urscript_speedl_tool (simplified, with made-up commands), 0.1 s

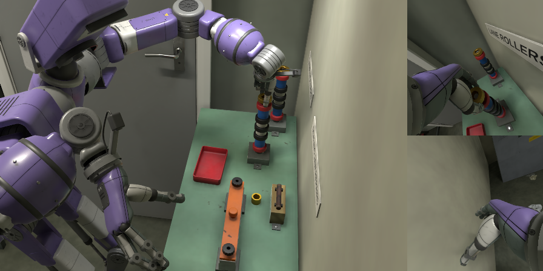R -55 594 460, 85 52 -5, -21 25 -95, 96, tips 15 -12 123, 21 106 124, 4 106 125, -13 107 122. L 197 819 1149, -1 100 0, -6 0 -100, 38, tips 15 -19 125, 24 -72 126, 6 -72 126, -10 -40 65. Base. Camera 1852, 0 65 76, 100 0 0

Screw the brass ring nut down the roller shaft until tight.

right: speedl(in_tool([0.000, 0.000, 0.000, 0.00, 0.00, 0.00]), a=5)
right: rq_move(0)
right: set_thumb([0.000, 0.000, 0.000])
right: set_index([0.000, 0.000, 0.000])
right: set_middle([0.000, 0.000, 0.000])
right: set_ring([0.000, 0.000, 0.000])
left: speedl(in_tool([0.000, 0.000, 0.000, -0.02, -0.01, 2.01]), a=5)
left: rq_move(197)
left: set_thumb([0.000, 0.000, 0.000])
left: set_index([0.000, 0.000, 0.000])
left: set_middle([0.000, 0.000, 0.000])
left: set_ring([0.000, 0.000, 0.000])
set_base([0.000, 0.000, 0.00])
